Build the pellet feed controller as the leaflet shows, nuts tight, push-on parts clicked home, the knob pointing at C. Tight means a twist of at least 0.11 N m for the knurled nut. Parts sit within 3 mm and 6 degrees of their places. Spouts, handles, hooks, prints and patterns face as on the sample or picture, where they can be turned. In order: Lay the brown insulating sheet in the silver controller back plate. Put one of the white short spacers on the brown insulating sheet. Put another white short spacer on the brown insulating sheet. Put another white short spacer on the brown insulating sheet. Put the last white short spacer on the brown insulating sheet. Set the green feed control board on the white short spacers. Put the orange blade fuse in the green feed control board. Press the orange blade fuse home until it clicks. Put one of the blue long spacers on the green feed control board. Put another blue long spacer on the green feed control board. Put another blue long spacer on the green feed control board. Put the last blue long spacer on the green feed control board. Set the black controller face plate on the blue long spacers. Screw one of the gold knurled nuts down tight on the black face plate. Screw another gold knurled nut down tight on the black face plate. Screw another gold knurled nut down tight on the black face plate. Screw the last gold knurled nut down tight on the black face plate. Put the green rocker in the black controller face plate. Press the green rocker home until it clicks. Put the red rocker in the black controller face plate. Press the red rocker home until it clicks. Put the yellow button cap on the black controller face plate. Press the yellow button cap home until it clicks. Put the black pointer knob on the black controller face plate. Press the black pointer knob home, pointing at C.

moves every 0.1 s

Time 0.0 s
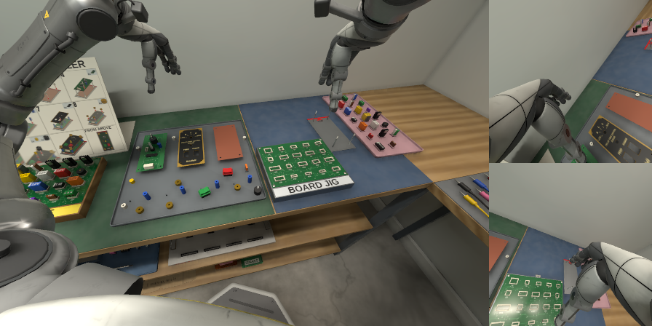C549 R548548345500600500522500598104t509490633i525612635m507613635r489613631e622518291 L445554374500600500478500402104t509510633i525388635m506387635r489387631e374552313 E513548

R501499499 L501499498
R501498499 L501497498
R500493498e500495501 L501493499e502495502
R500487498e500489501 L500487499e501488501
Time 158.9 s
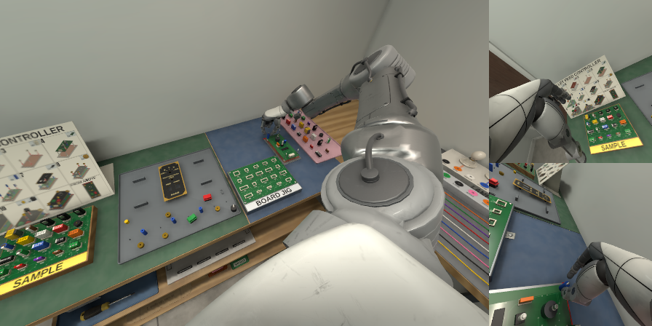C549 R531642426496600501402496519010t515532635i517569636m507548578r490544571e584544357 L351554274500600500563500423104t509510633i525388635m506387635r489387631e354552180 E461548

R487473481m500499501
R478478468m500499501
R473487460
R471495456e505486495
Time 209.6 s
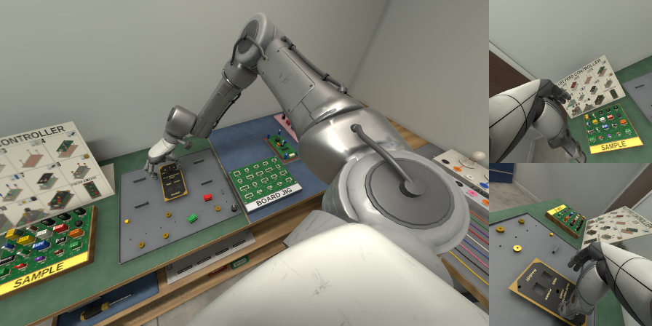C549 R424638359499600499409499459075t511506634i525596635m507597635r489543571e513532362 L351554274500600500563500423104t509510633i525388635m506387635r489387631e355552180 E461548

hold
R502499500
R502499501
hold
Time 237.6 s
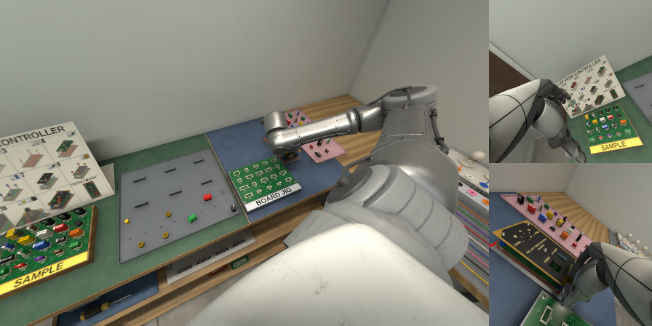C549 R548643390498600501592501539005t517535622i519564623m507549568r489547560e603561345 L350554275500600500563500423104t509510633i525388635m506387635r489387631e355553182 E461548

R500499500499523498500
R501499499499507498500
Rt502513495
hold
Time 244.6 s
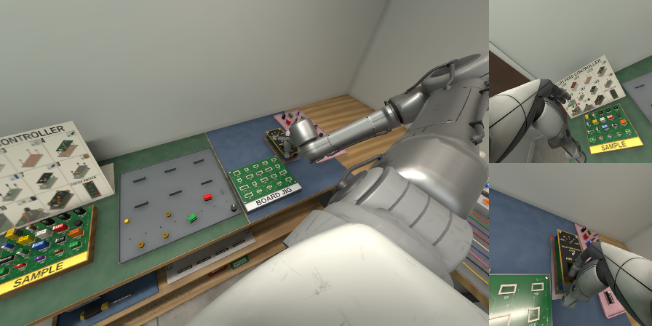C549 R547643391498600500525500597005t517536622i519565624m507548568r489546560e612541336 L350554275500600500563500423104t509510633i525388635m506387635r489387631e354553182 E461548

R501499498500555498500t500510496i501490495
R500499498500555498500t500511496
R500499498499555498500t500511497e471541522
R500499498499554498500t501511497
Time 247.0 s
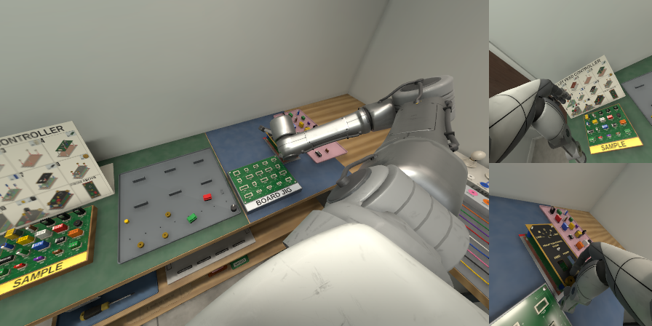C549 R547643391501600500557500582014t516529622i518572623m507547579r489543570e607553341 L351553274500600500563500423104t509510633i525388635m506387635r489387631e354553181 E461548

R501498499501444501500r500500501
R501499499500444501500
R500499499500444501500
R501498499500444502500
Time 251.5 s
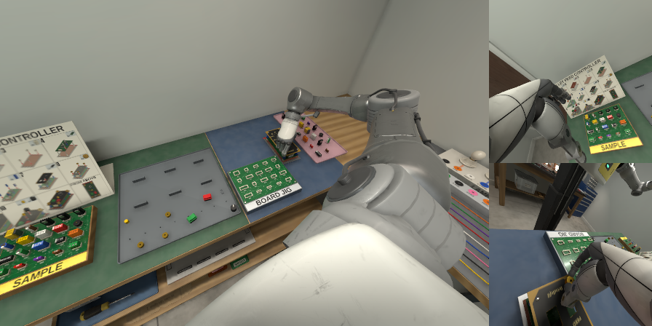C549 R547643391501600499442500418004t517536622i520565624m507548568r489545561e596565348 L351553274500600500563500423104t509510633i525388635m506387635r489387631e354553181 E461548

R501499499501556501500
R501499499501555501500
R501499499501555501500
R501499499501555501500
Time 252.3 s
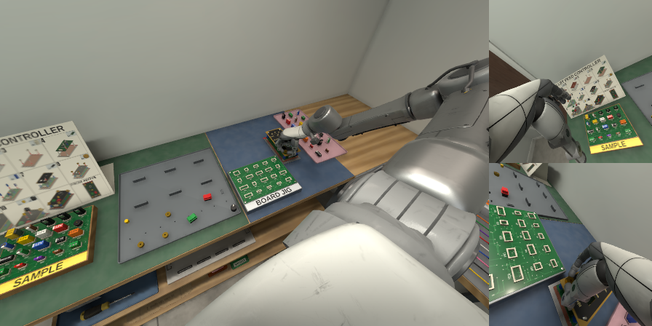C549 R547643391499600498416500555004t517536622i520565624m507549568r489546561e616540331 L350554275500600500563500423104t509510633i525388635m506387635r489387631e354553182 E461548

R499499498501535500500
R499498499502540500500e490482507
R500498499501546500500
R503500497500551498500
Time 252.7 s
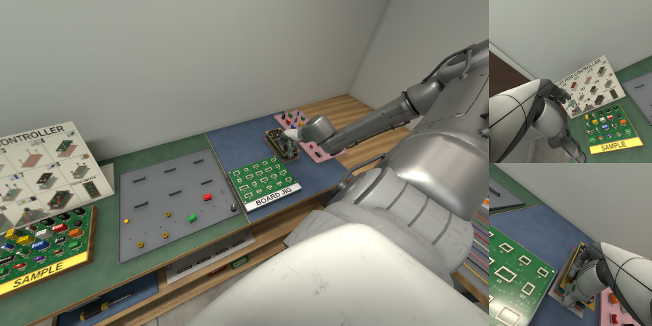C549 R547643391498600500465500594005t517535623i520565624m507549568r489546561e613533333 L350554275500600500563500423104t509510633i525388635m506387635r489387631e354553182 E461548

R502500497500554498500
R502500497500554499500
R501500497500555499500e485538520
R500500497500555498500
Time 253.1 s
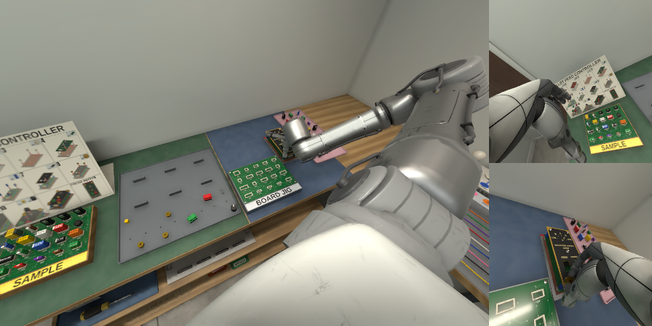C549 R547643391498600501544500590005t517536622i520565624m507549568r489546561e610545338 L350554274500600500563500423104t509510633i525388635m506387635r489387631e354553182 E461548

R500499498499555498500
R501499498499555498500
R501499498499553498500e470529521
R500499498500536498500
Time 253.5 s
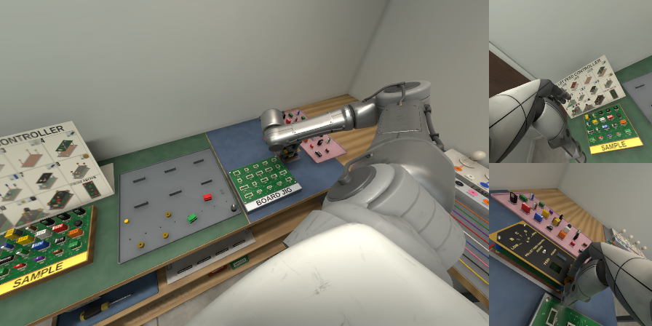C549 R548643390500600500595500532005t517535623i520565624m507549568r489546561e600559347 L351554274500600500563500423104t509510633i525388635m506387635r489387631e355553181 E461548

R500499498500514499500
hold
R501499498500500500500
hold
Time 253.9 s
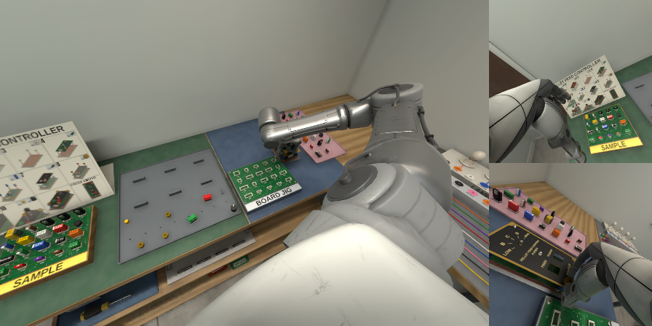C549 R547643390500600500596500526005t517535623i520565624m507549568r489546561e597561348 L351554274500600500563500423104t509510633i525388635m506387635r489387631e355553181 E461548

Rt502509497i501492496r500501499
Rt501504499i500496499r500501500
Rt500499500i500500501r500499500
Ri500501500r500499501
Rt500499500
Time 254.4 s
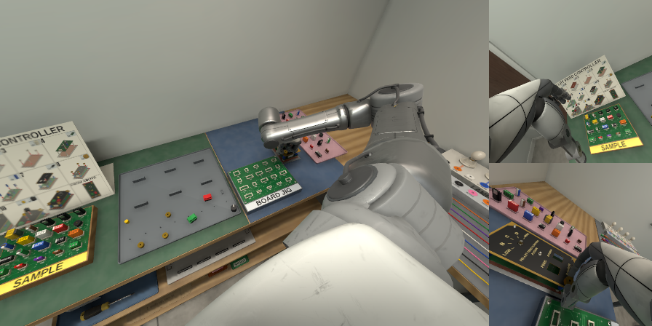C549 R547643390500600500596500526007t517533623i520566624m507549568r489545561e597561348 L351554274500600500563500423104t509510633i525388635m506387635r489387631e354553181 E461548

Ri500501499
Rt500498500i500502500
Rt499495500i499506500m500499503r500499502
Rm500499506r500499505
Rt500497500i499504500m500499506r500498507
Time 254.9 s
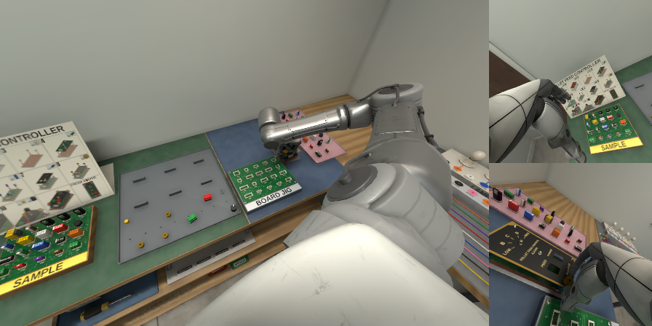C549 R547643390500600500596500527013t516529623i519571624m507548570r489545563e597561348 L351554274500600500563500423104t509510633i525388635m506387635r489387631e354553181 E461548

R500499499500498500500i499501500m500500507r500499506
R500499500500482500500m500500506r500499505
R500499500500460500500t500501500m500500505r500500503
R501499499500448500500m500500503r500500502
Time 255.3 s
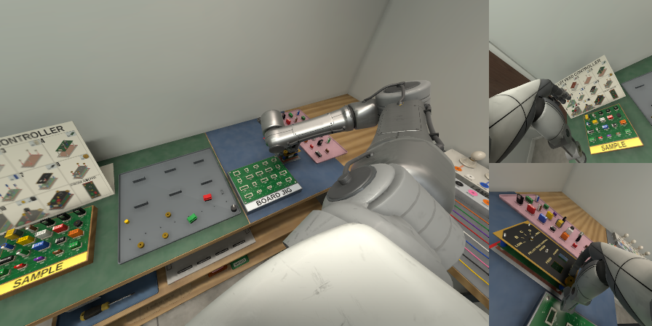C549 R547644391500600500585500553015t516529623i518572624m507547578r489543570e601558346 L351554274500600500563500423104t509510633i525388635m506387635r489387631e355553181 E461548

R501499498501445501500
R501499498501444501500r500500501
R501498499500444501500
R500498500500444501500
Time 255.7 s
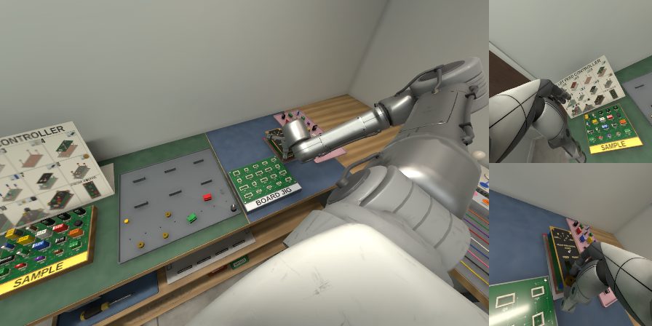C549 R547644391501600500520500598014t516529623i518572624m507547580r489543571e610543337 L350554274500600500563500423104t509510633i525388635m506387635r489387631e354553181 E461548

R500498500500444502500
R501499498500449501500
R502499498500456501500
R500499499500460502500
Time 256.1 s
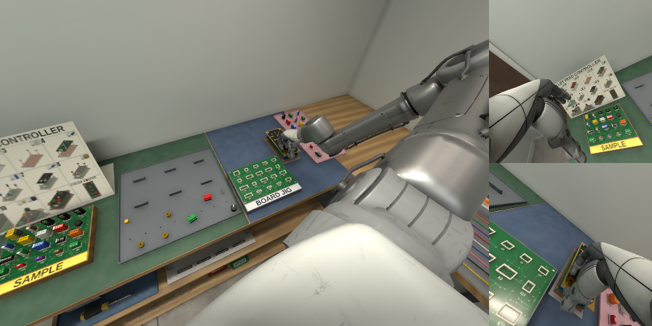C549 R547643391500600501448499586014t516529623i518572624m507547580r489543571e613533333 L350554275500600500563500423104t509510633i525388635m506387635r489387631e354553181 E461548

R501500499499465501500
R504501498499470500500
R503499499499471500500
R502498499499469500500
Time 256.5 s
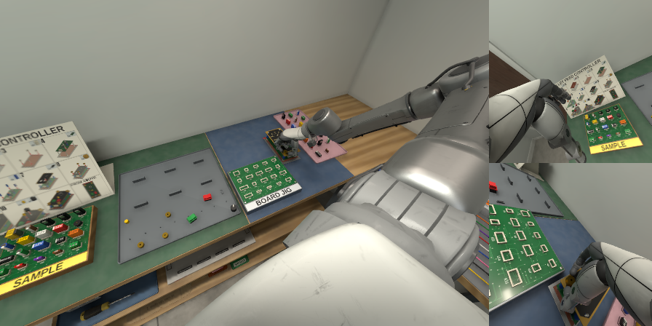C549 R547644391500600500414500551014t516529623i518572624m507547580r489543571e616540331 L350554274500600500563500423104t509510633i525388635m506387635r489387631e354553181 E461548

R500498500500460501500
R500499500500450501500
R500499499499446500500
R500499499499445499500
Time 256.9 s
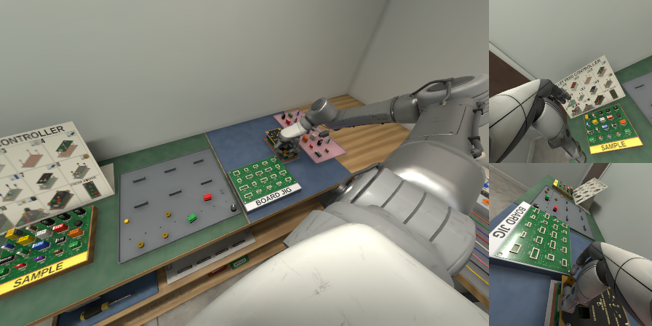C549 R547644391499600500401499485014t516529623i518572624m507547580r489543571e612553335 L350554275500600500563500423104t509510633i525388635m506387635r489387631e354553181 E461548

R499499499499445499500
R499498499499445499500
R499498499500445499500
R498498499500444499500
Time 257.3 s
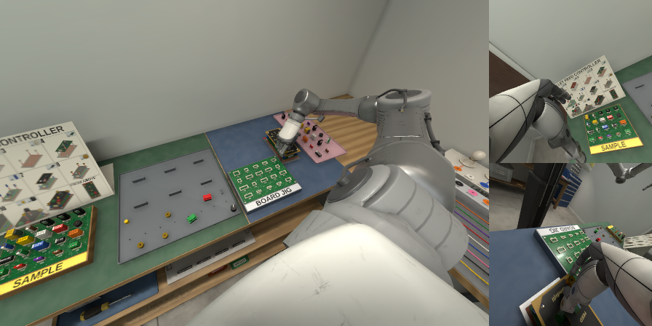C549 R547644391499600500443500418014t516529623i518572624m507547580r489543571e599564346 L350554274500600500563500423104t509510633i525388635m506387635r489387631e354553181 E461548

R498498499500444498500
R499497498500445498500
R499497498500445498500
R500498498500450499500
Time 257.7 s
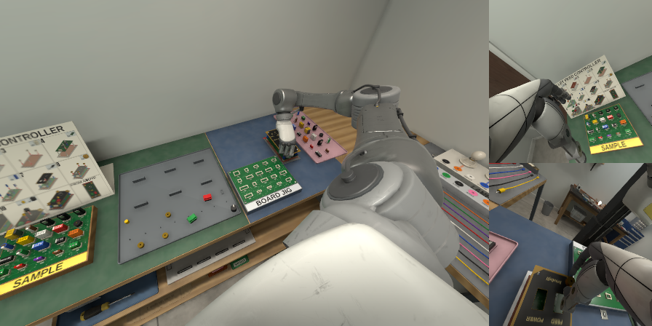C549 R547644390499600500521500402014t516529623i518572624m507547580r489543571e587564354 L351554274500600500563500423104t509510633i525388635m506387635r489387631e355553181 E461548

R499498499500470499500
R500498499500489499500
R500499499
hold
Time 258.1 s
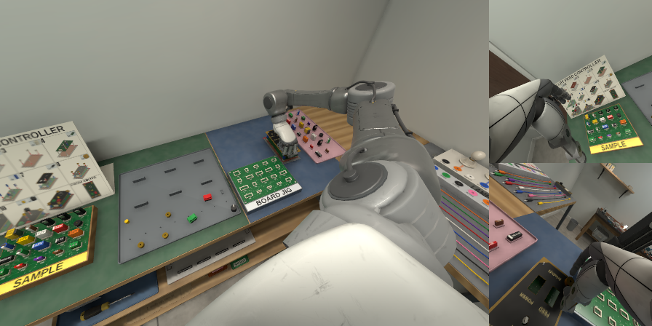C549 R547643390500600499547499412014t516529623i518572624m507547580r489543571e585563355 L351554274500600500563500423104t509510633i525388635m506387635r489387631e355553181 E461548

hold
Rt501502500i500499500
Rt501505500i500496500
Rt501506500i500495500
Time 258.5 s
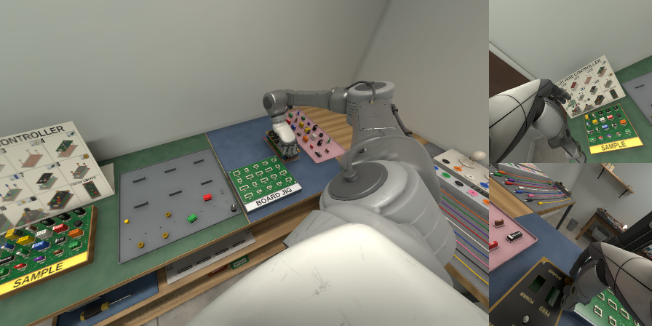C549 R547643391500600500547499412010t517532623i518570624m507547580r489543571e585563355 L351554274500600500563500423104t509510633i525388635m506387635r489387631e355553181 E461548

R500499498501500500500t501506500i500495500
Rt501503500i501495500
Rt500501499i501495500
R500499498500504500500t500504499i500498499
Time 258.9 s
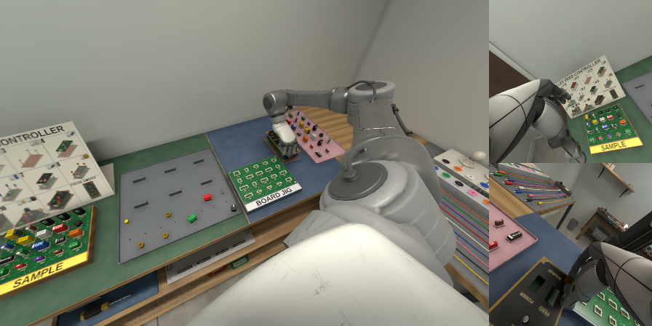C549 R547643390500600500546500411006t517534623i519566625m507547580r489543571e585563355 L351554274500600500563500423104t509510633i525388635m506387635r489387631e355553181 E461548

R500499499500523500500t501508497i501495497m500500499r500500498
R500499500500543500500t501513496i501491495m500500496r500500497
R501499500500553500500t502513495i502490495r500500497
R501499500500555500500t501512496m500500497r500500497
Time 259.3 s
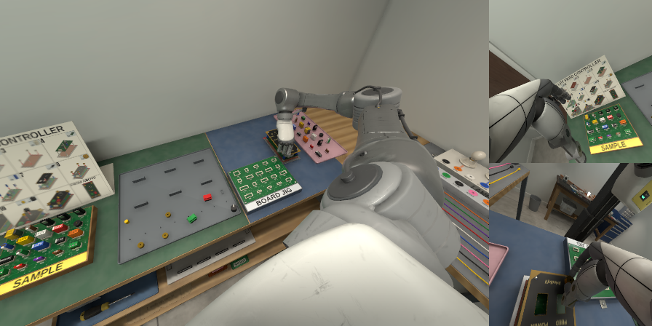C549 R547644391501600500486500401004t517536622i519566623m507547576r489543569e589565352 L351554274500600500563500423104t509510633i525388635m506387635r489387631e355553181 E461548

R501499499501556501500t501511496i502490495m500500497r500500497
R502498499501556501500t501511497m500500497r500500497
R502498498500556501500t501511497m500500497r500500497
R501498498500556501500t501512496m500500497r500501497e536477473
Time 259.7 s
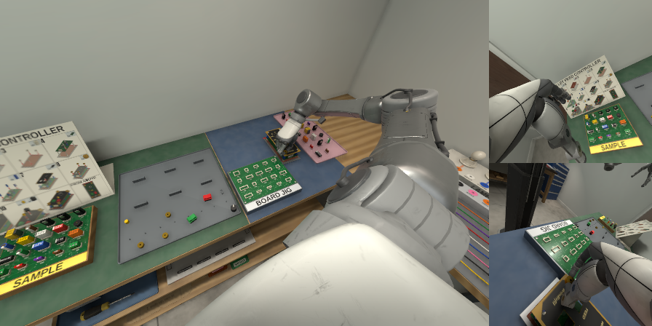C549 R547644391501600499418501443004t517536623i519566623m507547573r489543565e603562343 L351554274500600500563500423104t509510633i525388635m506387635r489387631e354553181 E461548

R501498498501556501500
R501498498501556501500t501512496m500500497r500501497
R501498497501556501500
R500498497501554501500t501511496m500501497r500501498
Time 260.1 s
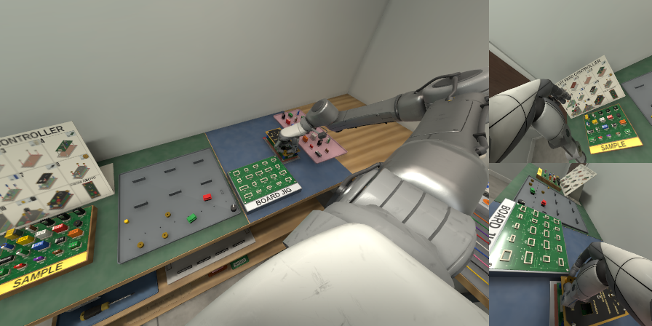C549 R547643391501600498402501521004t517536622i519566623m507547569r489545562e614548333 L350553274500600500563500423104t509510633i525388635m506387635r489387631e354553181 E461548

R500498497501544501500
R500498497501534500500
R499499498501529500500t501511496r500501499
R498498498502530501500
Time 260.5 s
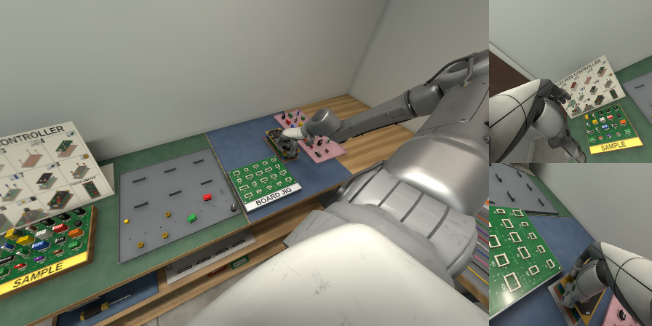C549 R547644391500600499426501567005t517536622i519565623m507548568r489546561e615537331 L350554274500600500563500423104t509510633i525388635m506387635r489387631e354553181 E461548

R498497498502535501500
R500497498501540500500
R502498498500545499500
R502499497500551498500
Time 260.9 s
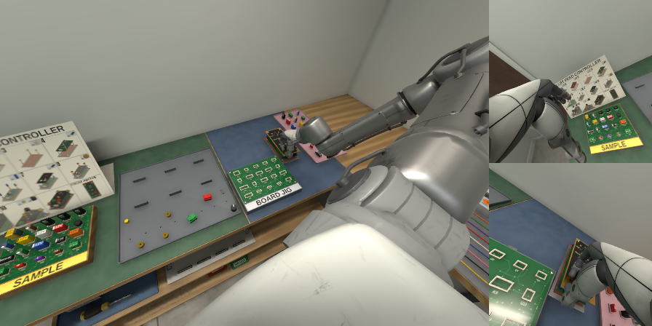C549 R547643391498600500478500598005t517536622i519565623m507548568r489546560e612533334 L350554275500600500563500423104t509510633i525388635m506387635r489387631e354553182 E461548

R501499497500554498500
R501499498500555499500
R500499498500555499500
R500498498499556498500
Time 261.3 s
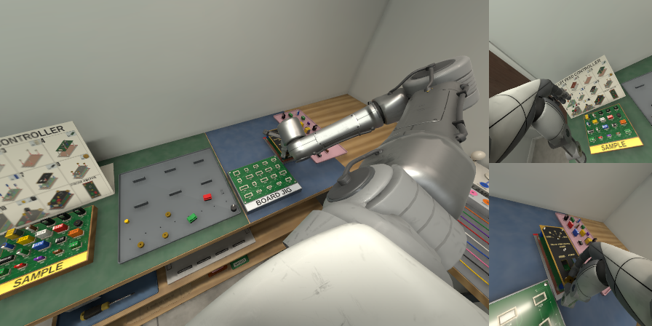C549 R547644391498600500556501583005t517536622i519565623m507548568r489546560e607546341 L350554275500600500563500423104t509510633i525388635m506387635r489387631e354553182 E461548

R500498499499556498500
R500499499500555498500
R501498499500543498500e475520517
R501498499499521498500
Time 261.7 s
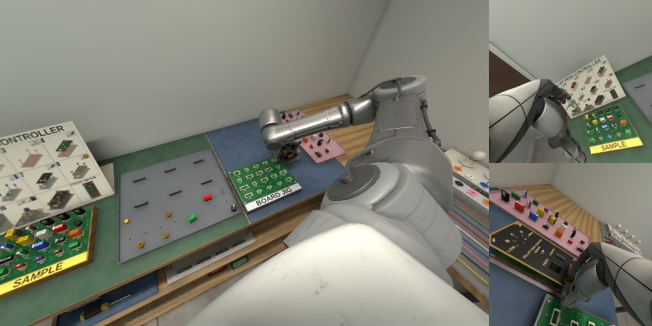C549 R547643390499600501596500529005t517536622i519565623m507548568r489546560e597557349 L351554274500600500563500423104t509510633i525388635m506387635r489387631e355553181 E461548

R501498500500506499500
hold
hold
hold
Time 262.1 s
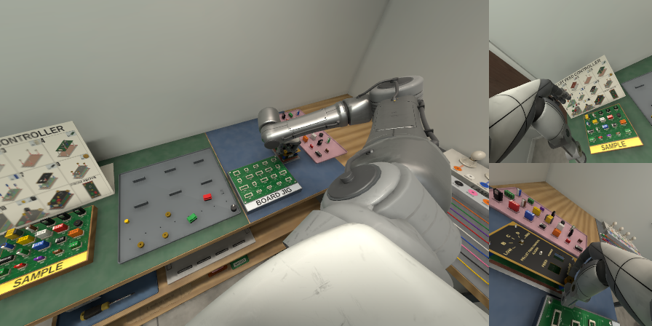C549 R547643391500600501596500527005t517536622i519565623m507548568r489546560e596558350 L351554274500600500563500423104t509510633i525388635m506387635r489387631e354553181 E461548

Rt501509497i501493498
R500498499t500503499i500498499
Rt500499500i500500499
Ri500500499
Rt500499500i500500499
Rt500499500i500501500
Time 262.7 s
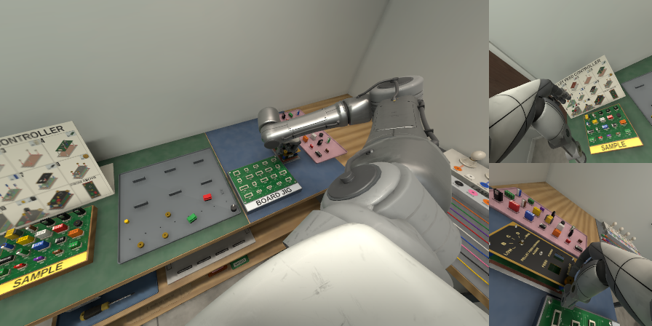C549 R547643390500600501596500527008t517534623i518567623m507548568r489546560e596558349 L351554274500600500563500423104t509510633i525388635m506387635r489387631e354553181 E461548

Rt500497500i500503500
Rt499495499i499505500m500499504r500499503
Rt499496500m500499506r500498506
Rt500498500i500502501m500500506r500497507
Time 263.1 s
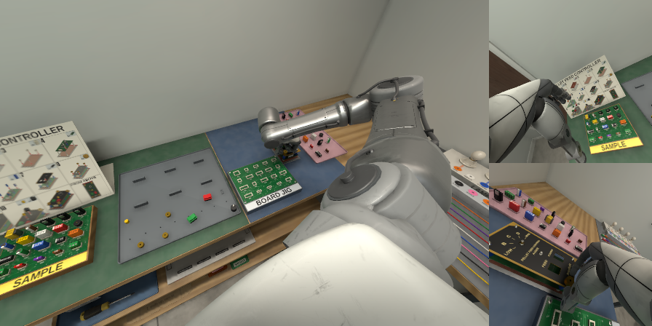C549 R547643391500600501596500527014t516529622i518572623m507547572r489545564e596558349 L351554274500600500563500423104t509510633i525388635m506387635r489387631e354553181 E461548

R500499499500496500500i500501501m499500507r500498507
R500499500500477500500m499500506r500499505
R501500500500457500500m500499505
R501499498500447500500m500500502r500500502
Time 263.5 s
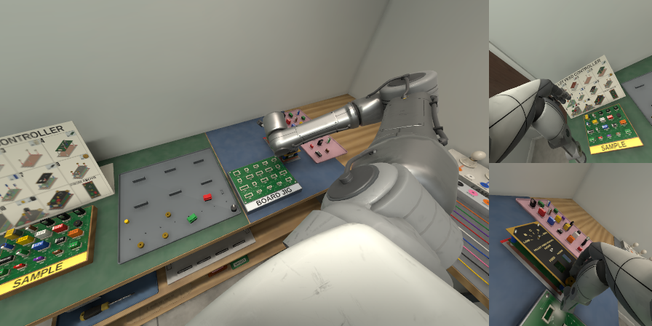C549 R547643391500600500577500564014t516529622i518572624m507547579r489543570e600554347 L351554274500600500563500423104t509510633i525388635m506387635r489387631e355553181 E461548

R501498498500445501500m500500502
R501498499500444501500m500500501
R501499499500444501500
R500499499501444501500
